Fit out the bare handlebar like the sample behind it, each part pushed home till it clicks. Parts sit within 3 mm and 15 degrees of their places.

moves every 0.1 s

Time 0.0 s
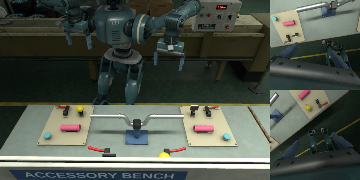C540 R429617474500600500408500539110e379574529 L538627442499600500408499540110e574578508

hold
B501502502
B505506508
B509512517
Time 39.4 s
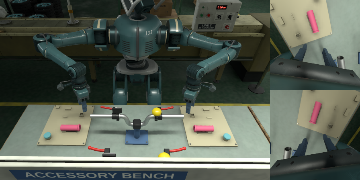C540 R431676421495600492451504587054e380614477 L570676418505600491449495414054e624621472

R481523489503520497500 L521523490502481502500
R482523488502519498500 L520521490502481503500
R484523488502519498500 L520522491502481503500e501504502
R486524489502519498500 L518523492502481502500
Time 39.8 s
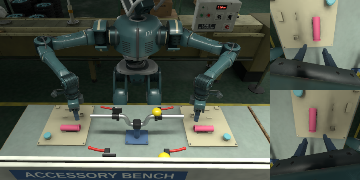C540 R424686416498600498478502598054e381617477 L579686413503600496476497403054e625625473

R487525490502518498500 L516524492502482502500
R491523493502515498500 L511522494501485502500
R495518496501511499500 L506517497501489501500
R498512499 L502512499
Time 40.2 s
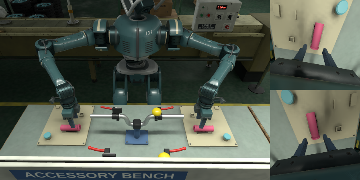C540 R420695413500600501500499600054e382620474 L584695411501600499498499400054e625628473

R499507500500502500500 L501508500
R500503500 L500504500500500500500
hold
hold
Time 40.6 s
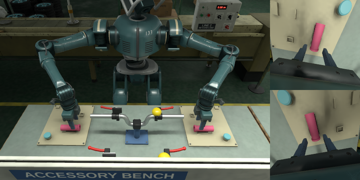C540 R420697413500600501502499600054e382621474 L584697411501600499499499400054e624628473

hold
R500505500500499500500 L500504500
R500510500499499500500 L499510500
R500518500499499500500 L499518500500500501500
R500522500 L500522500
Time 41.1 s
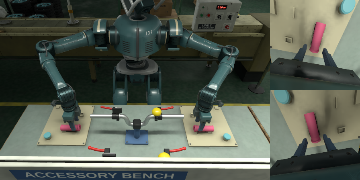C540 R420701413500600500501500600054e382623474 L584701411500600499499499400054e624630472

R500520500500499500500 L500521500
R501514499 L500515499
R500507500 L500507500
R500502500 L500502500
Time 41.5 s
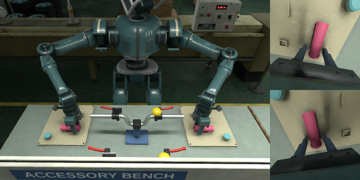C540 R420708413500600500500500600054e383625473 L584708411500600500499500400054e623632472

hold
hold
R500500500500500500460 L500500500500500500460
R500500500500500500460 L500500500500500500460
R500500500500500500460 L500500500500500500460
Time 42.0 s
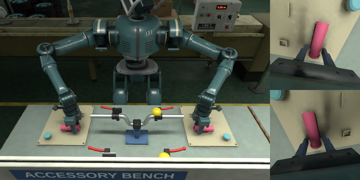C540 R420708413500600500500500600044e383625473 L584708411500600499499499400044e623632472

R500500500500500500460 L500500500500500500460
R500500500500500500465 L500500500500500500465
hold
R500496500 L500496500
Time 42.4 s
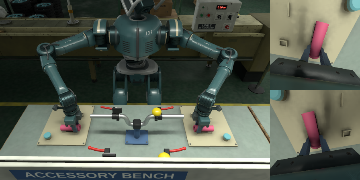C540 R420708413500600500500500600030e383625473 L584708411500600499499499400031e623632472

R500490500 L500489500
R502477498 L498477498
R506464495 L494464495
R511455491 L488455491
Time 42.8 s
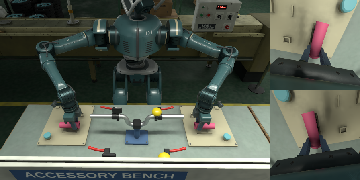C540 R421699412500600500500500600030e382622473 L583699410500600499499499400031e624630472

R517452487e508480490 L482452487
R522452483 L477453483e487482482
R526455481 L474455481
R527464484 L473463484
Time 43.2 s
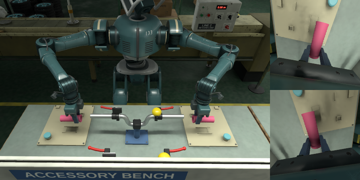C540 R429679405500600500500500600030e387614467 L574679403500600499499499400031e618623464

R525476489 L474476490
R520487494500501500500 L480488495
R513495498 L488496498500500501500
R506500500 L494499500
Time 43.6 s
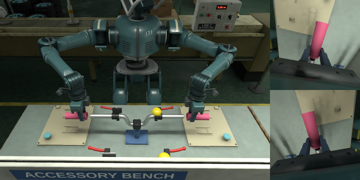C540 R438672402500600500501500600030e393612462 L565672401499600500499500400031e613620459

R502501500
hold
hold
hold
R505500501 L496501500500500499500
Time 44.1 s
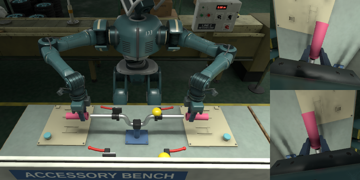C540 R439672402500600500501500600030e393612462 L565672401499600500499500400031e613620459

R510500501 L491501501
R512500500 L488501501
R512500500 L487500501
R517500500 L483500500
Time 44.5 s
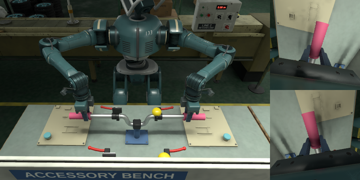C540 R443672403500600500501500600030e395612460 L561672401500600500499500400031e611620457

R522500500 L476500500
R527500499 L473500500
R530500499 L470500500
R532500500 L468500500
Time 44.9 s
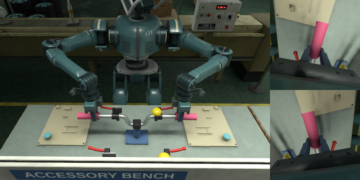C540 R454673403500600500501500600030e401611456 L550672401500600500499500400031e605620453

R531500500 L468500500
R528500499 L472501500
R523500499 L477501500
R519500500 L481501500
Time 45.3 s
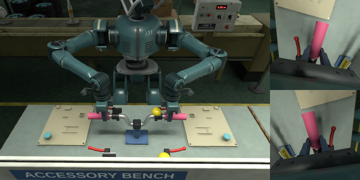C540 R466673402500600500501500600030e408611451 L538672401500600500499500400031e597621448

R515500500 L484501500
R518500500 L483500500
R518500500 L482500500
R513500500e504498498 L487501499
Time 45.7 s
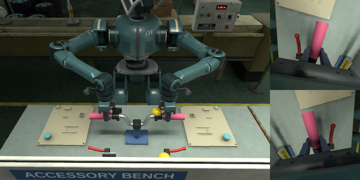C540 R466673403496600501502499600031e410611450 L537672401503600500499500400031e595620447

R507500500e499496501 L493501499
R502500500e496499502 L498501499
R498500500 L502501499
L503501499
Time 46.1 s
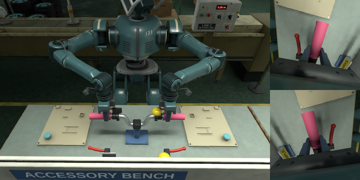C540 R466673402498600500501500600030e409610450 L537672401502600500499500400031e596620447

R497500500500499498500
hold
hold
R498500500500499499517 L503501499500500501517
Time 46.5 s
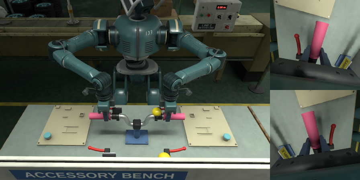C540 R466673402499600500501500600030e409610450 L537672401501600500499500400031e596620448

L502501499
R500500500
hold
R500500500500500500500
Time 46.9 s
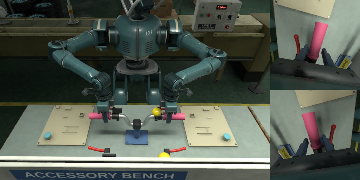C540 R466673402500600500500500600047e408611451 L538673401500600500499500400048e597621448

hold
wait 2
R500493500 L500494500
R499486500 L501486500
R495477500500500501500 L505477500500500499500
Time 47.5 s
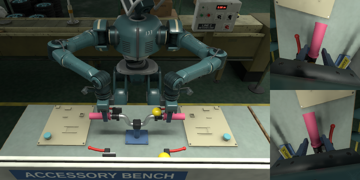C540 R466671402500600500500500600047e408609451 L538671401500600500499500400048e597620448

R487474500500500502508 L513473499500500498508
R472480499500500504500 L527479498500500496500e512485508
R458491498500500506500 L541490498500500494500
R449502498500500508500 L550501497500500492500
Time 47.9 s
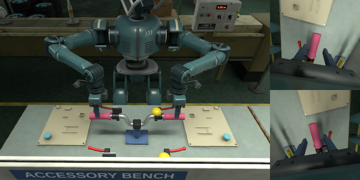C540 R455662402495600500500500600055e404606455 L548662401505600500499500400056e601614451

R446509498500500509500 L554508497500500492500
R446513498501501509500 L555512497500500492500
R446514498501501508500e483502514 L555514497500500492500
R447516498500500508500 L553516497500500492500
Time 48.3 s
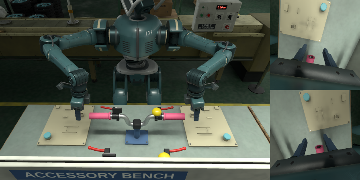C540 R435666401484599501501500600055e396608460 L568665399515599499499500400056e610616457

R447517498500500508500 L552518497500500492500
R449522498500500508500 L551522497500500491500
R451526498500500508500 L549525496500500491500
R455530498500500509500 L545530497500500492500
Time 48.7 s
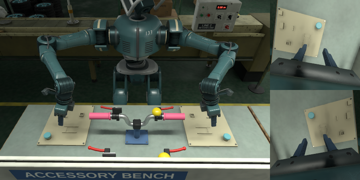C540 R411675400472596501501500600055e390611465 L593675398528596499499500400056e616619462

R458534499500500509500 L542534498500501492500
R462536498500500508500 L539536498500501492500
R465536499500500507500 L535535498500500493500
R474530499499500506500 L526530499500500494500
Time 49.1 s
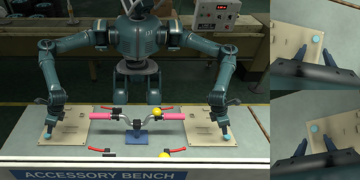C540 R394690399461592501501499600055e389617466 L609690397538592500498500400056e618624464

R483522500499500504500 L517523499499500496500
R491513500500500502500 L509514500499500498500
R496508500 L504507500
hold
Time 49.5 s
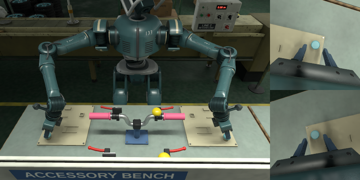C540 R389697399457590501501500600055e389620465 L614697397542591499498500400056e618627464

L500501500
hold
L500500500
R499500500 L500500500
R498504500 L502504499
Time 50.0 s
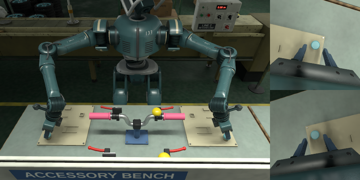C540 R389697399457590501501500600055e389620465 L614697397542591499498500400056e618627464

R496508500 L504508499
R494514500 L506515499
R492517500 L507518499500500499500
R493516500500499500500 L507516500
